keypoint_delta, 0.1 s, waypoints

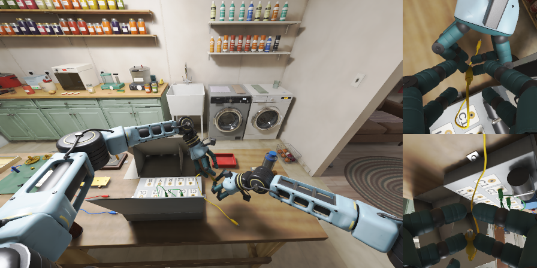R 64 535 351, -59 71 38, -54 0 -84, 4, tips 19 -10 109, 19 10 109, -19 11 108, -19 -10 109. L 41 459 371, 51 78 -37, -36 -19 -91, 28, tips 19 22 131, 19 -22 131, -19 -22 131, -19 23 131. Base. Camera 673, 0 59 81, 100 0 0

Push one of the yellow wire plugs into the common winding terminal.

R500499502502501501498501493t500500500i500500500m500493494r500509494 L497517502512488497510487488t500500500i500499500m500500500r500500500 B500500500
